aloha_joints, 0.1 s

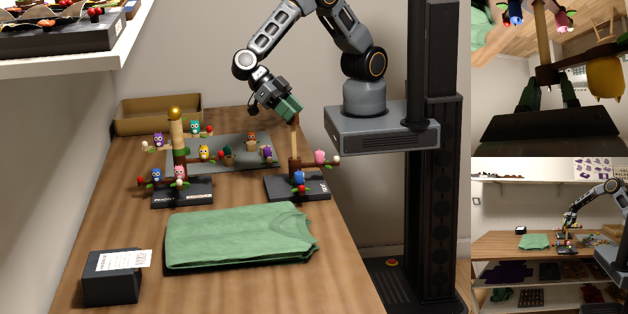R joints -37 31 93 46 81 -129, 336 371 1055, -63 41 -65, -54 -84 -1, 34. Torso joints 524. Base. Camera 525 2159 1594, -1 -94 -34, -100 4 -8
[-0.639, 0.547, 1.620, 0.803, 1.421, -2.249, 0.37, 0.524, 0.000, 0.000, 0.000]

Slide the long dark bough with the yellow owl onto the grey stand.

[-0.639, 0.611, 1.645, 0.814, 1.359, -2.312, 0.27, 0.523, 0.000, 0.000, 0.000]
